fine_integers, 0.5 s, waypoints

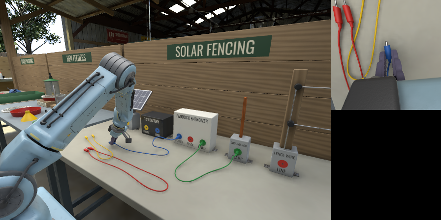R 523 224 30, -12 42 -90, 96 27 0, 11. Base. Camera 12 -487 427, 79 55 -25, 57 -82 0
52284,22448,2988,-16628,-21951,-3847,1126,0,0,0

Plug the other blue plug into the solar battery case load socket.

56414,19010,8178,-22660,-16800,-5199,0,2,9,0
